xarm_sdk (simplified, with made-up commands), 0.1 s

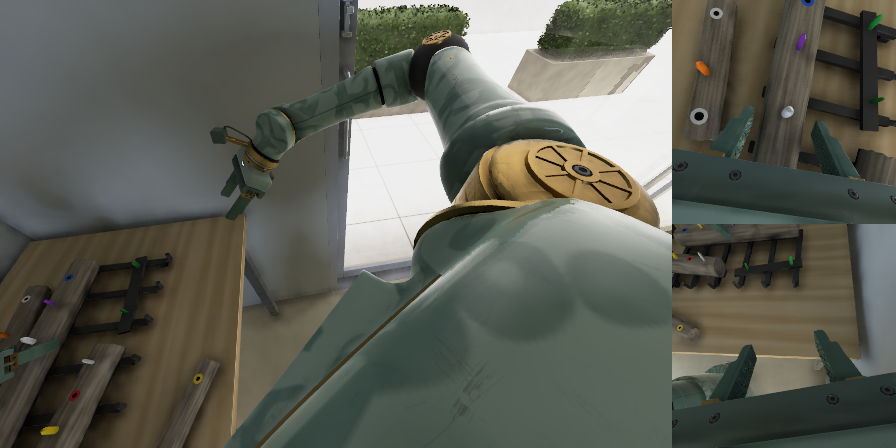R 522 -216 193, 34 61 -71, 87 -49 0, 66. L 636 222 76, 39 -38 -84, -69 -72 1, 66. Base. Head -53 52. Camera 100 -60 601, 37 -49 -79, -80 -61 0
right.set_servo_cartesian([522.0, -216.1, 192.9, 179.7, -44.5, 61.1])
right.set_gripper_position(513)
left.set_servo_cartesian([636.4, 221.7, 76.2, 179.5, -33.4, -43.3])
left.set_gripper_position(507)
base.move(0.0, 0.0, 0.0)
head.move(-52.8, 52.0)

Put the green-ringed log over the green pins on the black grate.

right.set_servo_cartesian([522.0, -216.1, 193.1, 179.6, -44.5, 61.1])
left.set_servo_cartesian([636.1, 221.1, 120.6, 179.4, -33.3, -43.3])
